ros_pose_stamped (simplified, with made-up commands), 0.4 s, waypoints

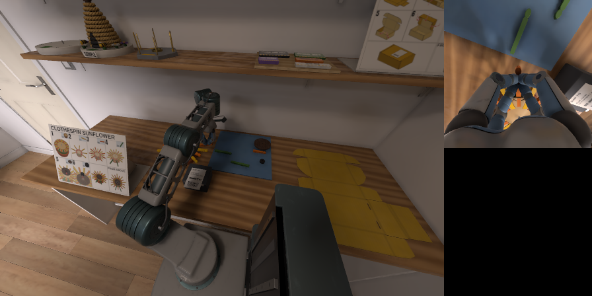R 171 -523 114, 0 0 -100, 41 91 1, 6, tips 0 -10 159, 12 0 158, 0 15 158, -12 0 159. Base. Head -78 44. Camera -43 83 675, 15 -70 -69, -98 -21 0
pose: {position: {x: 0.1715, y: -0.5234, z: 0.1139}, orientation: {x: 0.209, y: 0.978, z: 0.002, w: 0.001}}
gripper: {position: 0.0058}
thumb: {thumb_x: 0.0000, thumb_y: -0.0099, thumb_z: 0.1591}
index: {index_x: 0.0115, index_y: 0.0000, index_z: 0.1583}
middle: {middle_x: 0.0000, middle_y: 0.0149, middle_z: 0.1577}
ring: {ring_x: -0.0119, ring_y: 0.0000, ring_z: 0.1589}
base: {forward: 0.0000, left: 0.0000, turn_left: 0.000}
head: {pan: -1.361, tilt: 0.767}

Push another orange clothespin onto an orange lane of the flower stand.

pose: {position: {x: 0.1750, y: -0.5216, z: 0.1110}, orientation: {x: 0.206, y: 0.978, z: 0.006, w: 0.004}}
gripper: {position: 0.0000}
thumb: {thumb_x: 0.0000, thumb_y: 0.0051, thumb_z: 0.1506}
index: {index_x: -0.0069, index_y: 0.0000, index_z: 0.1473}
middle: {middle_x: 0.0000, middle_y: -0.0020, middle_z: 0.1480}
ring: {ring_x: 0.0079, ring_y: 0.0000, ring_z: 0.1471}
head: {pan: -1.360, tilt: 0.767}
